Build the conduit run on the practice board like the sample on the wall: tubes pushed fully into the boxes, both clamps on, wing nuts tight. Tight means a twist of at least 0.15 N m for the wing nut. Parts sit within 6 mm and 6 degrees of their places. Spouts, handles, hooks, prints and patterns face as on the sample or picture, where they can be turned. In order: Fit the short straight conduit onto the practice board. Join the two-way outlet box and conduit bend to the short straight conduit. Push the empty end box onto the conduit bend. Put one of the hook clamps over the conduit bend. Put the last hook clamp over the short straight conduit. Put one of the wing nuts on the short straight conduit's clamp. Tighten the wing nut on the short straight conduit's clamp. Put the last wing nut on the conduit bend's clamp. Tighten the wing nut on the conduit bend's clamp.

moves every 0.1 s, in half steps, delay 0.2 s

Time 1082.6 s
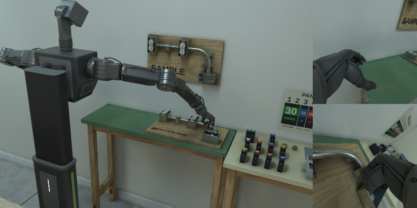C522 R582694647500600500600500510000t518537568i515539604m505536563r491534555l481532551e514608600 L378665725568570477456514411064t513499604i518422605m503423605r489422602l477421590e279604685

R538498493
R530498476
R513498464
R494498458
R475500463
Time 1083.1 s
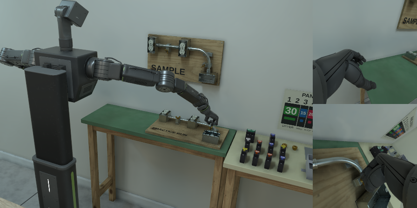C522 R588694649500600500599500510000t518537568i514540605m505536563r491534555l481532551e513612607 L378665726568570477456514411064t513499604i518422605m503423605r489422602l477421590e278604685

R465500471
R459498490
R458498506
R470498524i500498499
R487498536e500500529
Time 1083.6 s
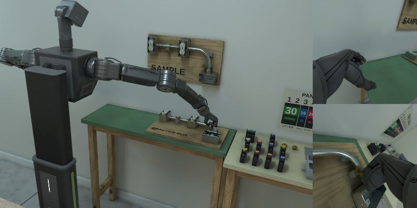C522 R584694643500600500600500510000t518537568i514544606m505536563r491534555l481532551e514609598 L378665725568570477456514411064t513499604i518422605m503423605r489422602l477421590e279604685

R506498537i500497498
R519498533
R532498520i500501500
R538498507i499504501
R536498486
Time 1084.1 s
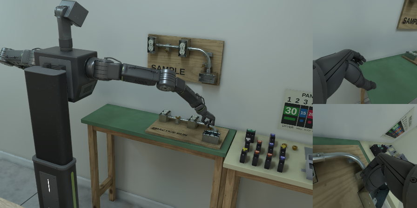C522 R583694649500600500600500510000t518536568i515538604m505536563r491534555l481532551e514609603 L378665725568570477456514411064t513499604i518422605m503423605r489422602l477421590e279604685

R524498470i499505501
R506500460i499505501
R487500461i499506501
R470500466i499503500
R461500476i499503500
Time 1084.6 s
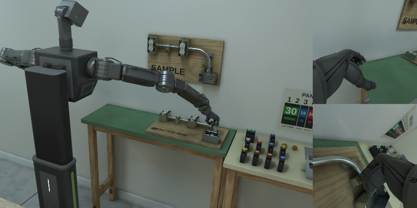C522 R589694647500600500599500510000t518536568i515538604m505536563r491534555l481532551e513612606 L378665726568570477456514411064t513499604i518422605m503423605r489422602l477421590e278604685

R457498496i499503500
R461498513i499504500
R476498530
R495498538
R512498535i499504501
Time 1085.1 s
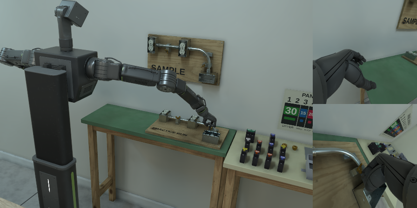C522 R583695643500600500600500510000t518537568i514541605m505536563r491534555l481532551e514608598 L378665725568570477456514411064t513499604i518422605m503423605r489422602l477421590e279604685

R525498528502500501500
R534498512
R536498498
R529498494i499506501
hold
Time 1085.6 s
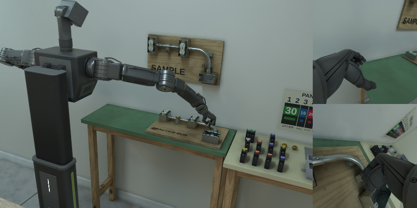C522 R585695650500600500600500510000t518537568i515538604m505536563r491534555l481532551e513611605 L378665726568570477456514411064t513499604i518422605m503423605r489422602l477421590e279604685

Ri499507501
hold
Ri499508502
Ri498509502
R503498490i498510502
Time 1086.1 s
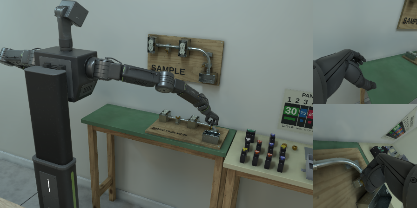C522 R588695650500600500599500510000t518536568i515537604m505536563r491534555l481532551e512613608 L378665726568570477456514411064t513499604i518422605m503423605r489422602l477421590e278604685

R504500487i498511502
R505500483
R504500478i498512502
R502500478
Ri498513503e502492499
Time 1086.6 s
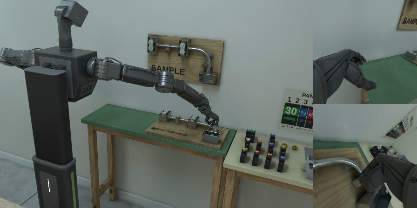C522 R588695649500600500599500510000t518536568i515538604m505536563r491534555l481532551e512613608 L378665726568570477456514411064t513499604i518422605m503423605r489422602l477421590e278604685

hold
Ri498514502
hold
Ri497514502
hold
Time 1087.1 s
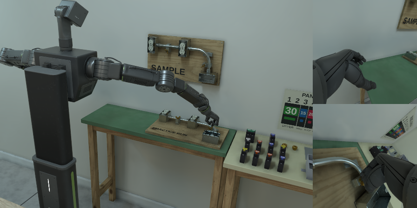C522 R588694649500600501599500510000t518537568i515540605m505536563r491534555l481532551e513612607 L377665726568570477456514411064t513499604i518422605m503423605r489422602l477421590e278604685

R499500496i497514502
R496498505
R496492507
R497482503
R498466499i498510501
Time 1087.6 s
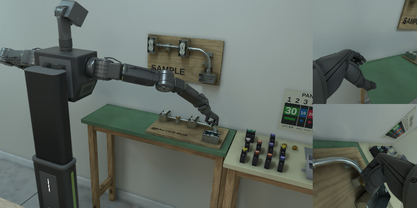C522 R588694649500600500599500510000t518537568i514542605m505536563r491534555l481532551e513612607 L377665726568570477456514411064t513499604i518422605m503423605r489422602l477421590e278604685

R498452499i499501500
R496458501i501493499
Ri501492498
Ri501492498
R499496498
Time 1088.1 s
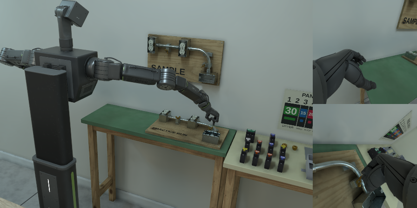C522 R588688650500600500600500510000t518537568i513548607m505536563r491534555l481532551e514608604 L378665725568570477456514411064t513499604i518422605m503423605r489422602l477421590e279604685

R499498498
hold
R497490497
R495474494502500499500
R492456485509500497500
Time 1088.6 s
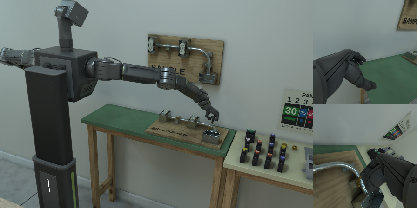C522 R588687650500600500600500510000t518537568i514540605m505536563r491534555l481532551e514607604 L378665726568570477456514411064t513499604i518422605m503423605r489422602l477421590e279604685

R486442469521500494500
R480438454532500491500
R475444443541498489500
R470450439543496488500
R470454439545496488500
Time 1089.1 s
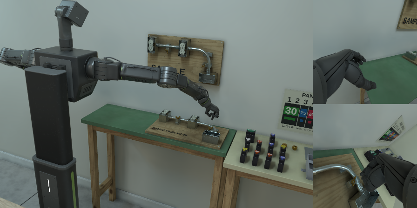C522 R587680646503600509599496510000t518537568i514540605m505536563r491534555l481532551e514603592 L378665726568570477456514411064t513499604i518422605m503423605r489422602l477421590e278604685

R471460443541496487500
R475466451536494490500
R479476465527496493500
R487486480518496497500
hold
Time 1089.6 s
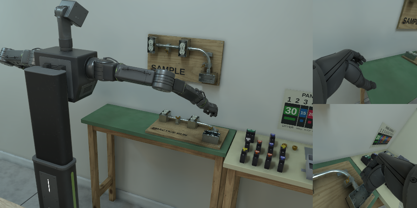C522 R582670636511592537598484509000t518537568i514540605m505536563r491534555l481532551e508600568 L378665725568570477456514411064t513499604i518422605m503423605r489422602l477421590e279604685

hold
R499498498500500500500
hold
hold
hold
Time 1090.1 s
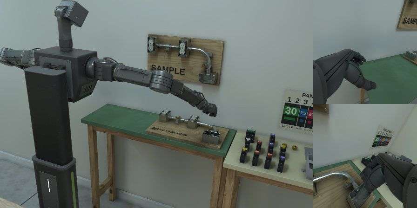C522 R581669634512589544598483509000t518537568i514540605m505536563r491534555l481532551e506600564 L378665726568570477456514411064t513499604i518422605m503423605r489422602l477421590e279604685

Rt499501506i499507502m500500503r500499501
Rt498493524i499523504m500502517r500499512l501499504
Rt496473536i500534503m499519535r499507532l500501522
Rt496457529i502539498m498546538r498537545l497521538
Rt497460514i504528496m499546525r498552535l494550533
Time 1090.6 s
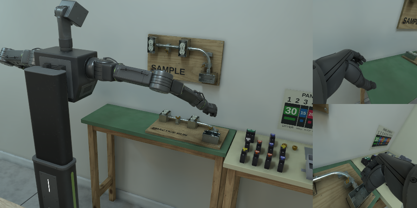C522 R581669634512589544598483509000t517537575i514547607m505536567r491533558l481532551e506600564 L378665725568570477456514411064t513499604i518422605m503423605r489422602l477421590e279604685

Rt498474501i504518496m500536508r499545516l494551516
Rm500517500r500524501l498533499
Ri501506498r500512498l501512496
Rm500503500l501507496
hold
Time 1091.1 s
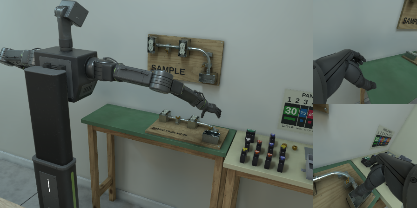C522 R581669634512589544598483509080t512491603i518586605m503588605r489585603l476582589e506600564 L378665725568570477456514411064t513499604i518422605m503423605r489422602l477421590e279604685

hold
hold
hold
hold
hold
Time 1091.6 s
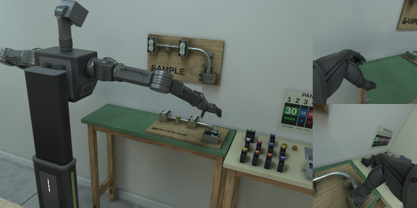C522 R581669634512589544598483509080t512490603i518586605m503590605r489590602l477585587e506600564 L378665725568570477456514411064t513499604i518422605m503423605r489422602l477421590e279604685

hold
hold
hold
hold
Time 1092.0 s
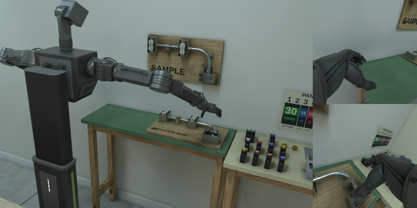C522 R581669634512589544598483509080t512490603i518587605m503590605r489590602l477585587e506600564 L378665725568570477456514411064t513499604i518422605m503423605r489422602l477421590e279604685

hold
hold
hold
hold
hold
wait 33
done
